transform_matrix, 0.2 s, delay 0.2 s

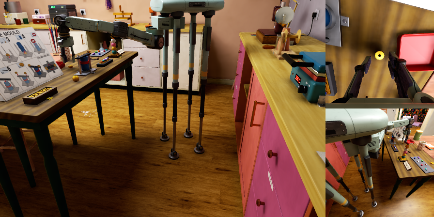R 840 102 922, 0 0 -100, 95 -32 0, 46. Base. Camera 648 1724 1285, -24 -87 -43, -96 27 -1
matrix: 0.318 0.948 -0.004 0.840 0.948 -0.318 -0.004 0.102 -0.005 -0.002 -1.000 0.922; gripper: 0.046
base: 0.000 0.000 0.000

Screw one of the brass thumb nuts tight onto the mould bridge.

matrix: 0.317 0.948 -0.004 0.839 0.948 -0.317 -0.005 0.103 -0.005 -0.002 -1.000 0.890
